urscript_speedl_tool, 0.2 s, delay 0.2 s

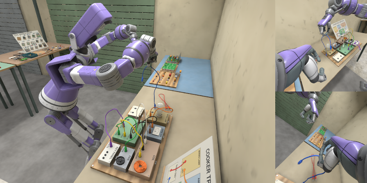R 82 367 944, 4 99 11, 33 -12 94, 0, tips 20 40 107, 22 52 108, 7 45 63, -10 43 56. L -26 370 1159, -24 93 -28, -77 0 64, 14, tips 17 -27 106, 17 -67 108, 6 -44 74, -10 -40 66. Base. Camera 694, 0 50 86, 100 -1 0

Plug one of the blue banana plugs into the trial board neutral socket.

speedl(in_tool([0.172, -0.058, -0.132, -0.04, 0.02, -0.16]), a=5) # right
rq_move(255) # right
set_thumb([0.000, 0.000, 0.000]) # right
set_index([0.000, 0.000, 0.000]) # right
set_middle([0.000, 0.000, 0.000]) # right
set_ring([0.000, 0.000, 0.000]) # right
speedl(in_tool([0.053, -0.129, 0.193, -0.04, 0.02, 0.18]), a=5) # left
rq_move(218) # left
set_thumb([0.000, 0.000, 0.000]) # left
set_index([0.000, 0.000, 0.000]) # left
set_middle([0.000, 0.000, 0.000]) # left
set_ring([0.000, 0.000, 0.000]) # left
set_base([0.000, 0.000, 0.00])
